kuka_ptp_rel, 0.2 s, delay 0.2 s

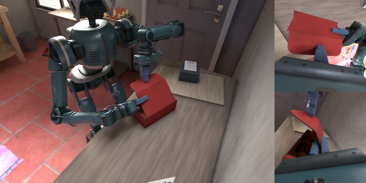R joints 36 24 -29 94 -66 61 -107, 483 -7 135, 2 100 -2, 71 0 70, 8. L joints 104 35 -80 116 -88 87 -101, 417 57 186, 30 -20 -93, -10 -98 17, 0. Torso joints 279. Base. Camera 947 -454 742, -57 49 -66, 64 77 2

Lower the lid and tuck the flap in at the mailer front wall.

R: PTP_REL {A1 -1.19, A2 -0.21, A3 0.47, A4 0.49, A5 -0.27, A6 -0.18, A7 -3.41}
R: GRIP(5.9)
L: PTP_REL {A1 -2.03, A2 0.03, A3 -1.49, A4 -0.01, A5 -2.68, A6 -1.54, A7 -0.15}
L: GRIP(0.8)
